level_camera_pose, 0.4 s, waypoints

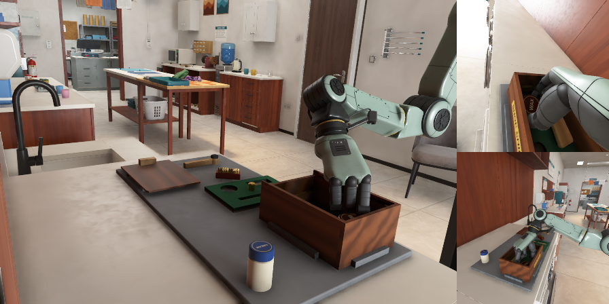R 261 313 643, 16 99 -2, -4 -2 -100, 31, tips 20 21 149, 19 90 150, 9 53 76, -14 51 68. Base. Camera 371, 1 28 96, 100 -4 0
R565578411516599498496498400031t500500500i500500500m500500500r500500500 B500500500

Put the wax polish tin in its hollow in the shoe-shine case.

R565580411516599498496498400016t501513498i501487498
